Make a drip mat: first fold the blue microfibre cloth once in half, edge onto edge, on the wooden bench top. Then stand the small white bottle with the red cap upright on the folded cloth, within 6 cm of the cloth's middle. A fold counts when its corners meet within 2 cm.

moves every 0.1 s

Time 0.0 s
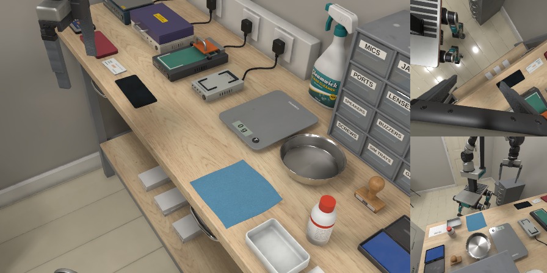C542 R430625447500600500521500598128e384525378

R500500500500500500487
R507501496500503500500
R517503490500508500483
R532506481500513500500
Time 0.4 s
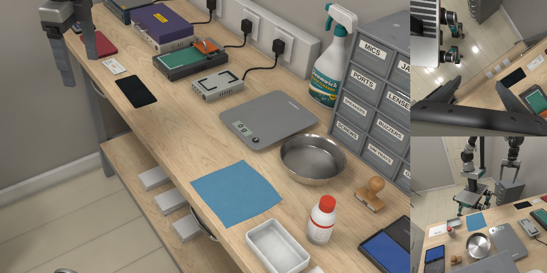C542 R433626445500600500525500597103e385525378

R546509473500516500487
R556511467500517500500
R562512463500517500488
R564513462500517500500
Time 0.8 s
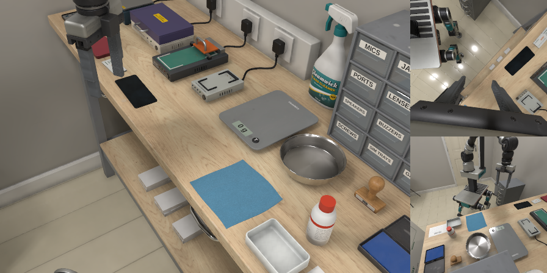C542 R450629435500600500543500590078e391527377

R564514461500517500487
R565514462500517500500
R564515461500517499488
R564516462500517499500
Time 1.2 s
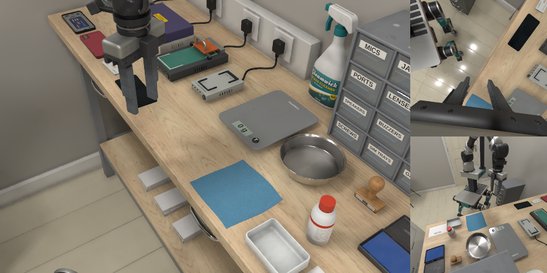C542 R470634423500600500559500581053e402532376

R564517461500517499487
R564519462500517500500
R564521462500518500488
R563524463500518500500
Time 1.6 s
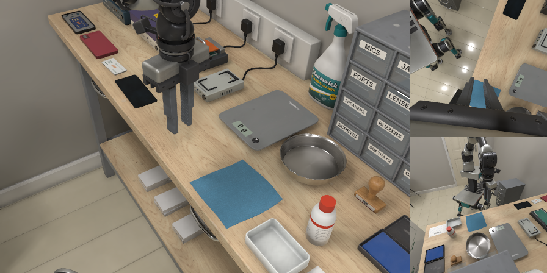C542 R491640411499600500573501568028e415541374

R562527463500517499500
R558531465500517499500
R554536467500517499500
R545537473500514499500
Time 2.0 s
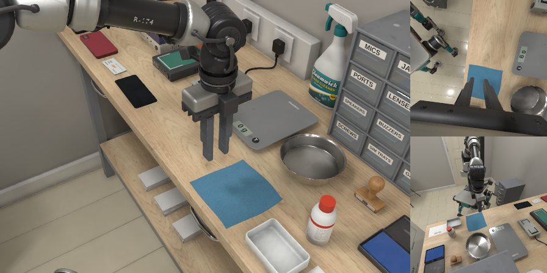C542 R509650401499600499585501553028e428555371

R533536481
R520527488
R510516494
hold
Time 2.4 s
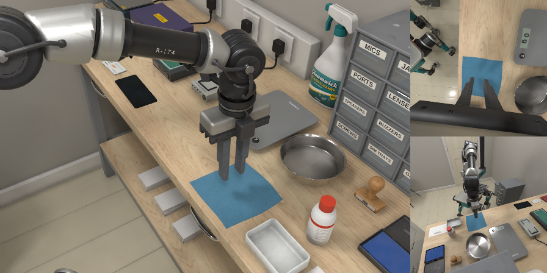C542 R516658397500600499587500548028e435566369

hold
hold
R501501500
R503506500
R506513499
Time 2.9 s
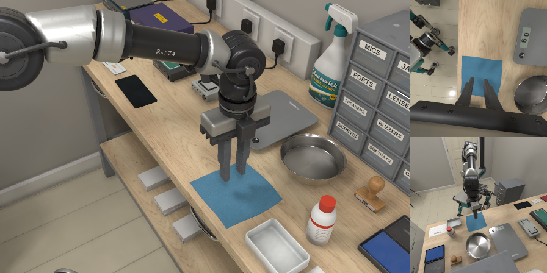C542 R516658397500600500587500548028e435567369

R508522498
R508528498
R505528499
R503525500
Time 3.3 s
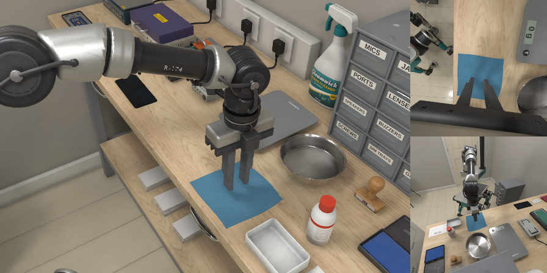C542 R518666396500600499587500548028e438574368

R502519501
R501514500
R500511500
R500508500
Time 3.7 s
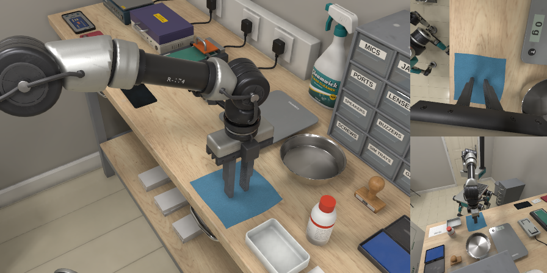C542 R519671396500600499587500548028e439577368

hold
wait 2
R500503500
R500502500500500500493
hold
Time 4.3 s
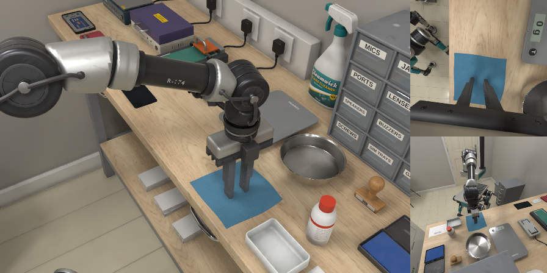C542 R519672396500600500587500549023e439577368

R500502500500500500493
hold
R500502500500500500494
hold
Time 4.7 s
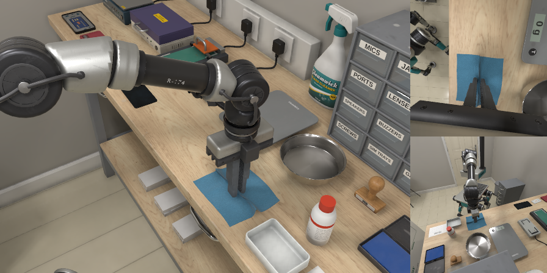C542 R519672396500600500587500549010e439577368

R500502500500500500497
hold
R500502500500501500497
hold
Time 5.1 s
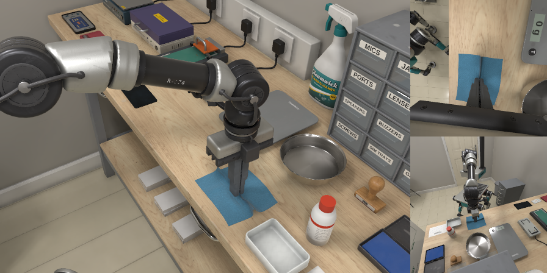C542 R519672396500600500587500548002e439577368

hold
hold
R499496500
R499490500
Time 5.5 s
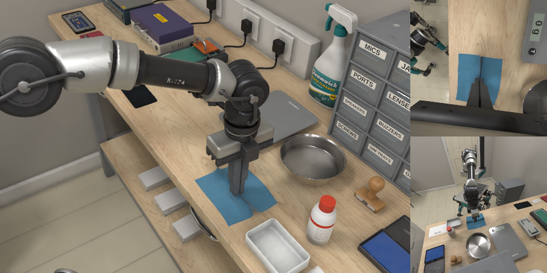C542 R519672396500600500588500548002e439577368

R499480500
R500472500
R501468500
R501467500
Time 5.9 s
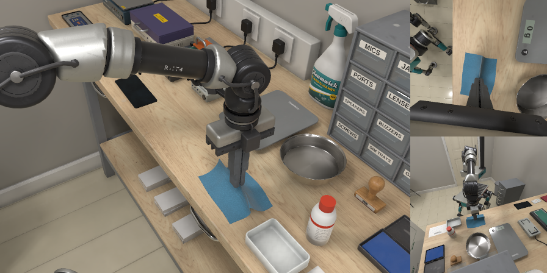C542 R519663396501600500588500548002e438573368

R502466500
R504468501
R509475502
R512484503
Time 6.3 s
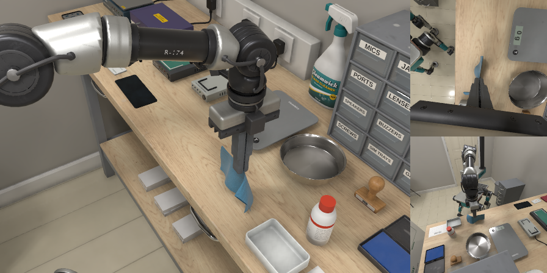C542 R521653397501600500588500548002e438572367

R509493502
hold
hold
hold
